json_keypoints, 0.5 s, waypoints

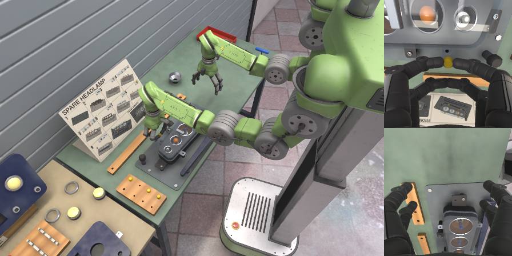R 470 -231 135, 0 0 -100, -97 26 0, 114, tips 18 -65 147, 18 65 147, -18 65 147, -18 -65 147. L 598 104 99, 1 0 -100, 20 98 0, 10, tips 17 13 131, 18 -13 131, -18 -5 129, -18 5 130. Base. Camera 213 749 1094, 20 -58 -79, -94 -33 0
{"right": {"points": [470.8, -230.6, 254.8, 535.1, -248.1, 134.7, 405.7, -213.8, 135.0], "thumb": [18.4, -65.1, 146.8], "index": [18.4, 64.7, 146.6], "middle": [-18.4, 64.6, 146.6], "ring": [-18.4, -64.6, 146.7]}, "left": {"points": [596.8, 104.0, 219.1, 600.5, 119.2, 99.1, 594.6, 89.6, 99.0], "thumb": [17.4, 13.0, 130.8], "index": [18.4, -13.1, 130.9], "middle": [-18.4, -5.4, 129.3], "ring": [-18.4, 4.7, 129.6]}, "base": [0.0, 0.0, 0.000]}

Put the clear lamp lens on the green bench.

{"right": {"points": [482.1, -108.9, 252.1, 546.4, -126.0, 131.8, 416.9, -91.7, 132.3], "thumb": [18.4, -65.0, 146.8], "index": [18.4, 65.5, 147.0], "middle": [-18.4, 65.5, 147.0], "ring": [-18.4, -65.4, 147.0]}, "left": {"points": [585.7, 192.5, 232.5, 585.0, 202.4, 112.5, 586.1, 182.5, 112.5], "thumb": [18.8, 5.1, 125.8], "index": [19.4, -1.1, 122.9], "middle": [-18.4, 4.5, 123.5], "ring": [-18.4, -6.2, 122.8]}, "base": [-0.5, -0.4, 0.000]}
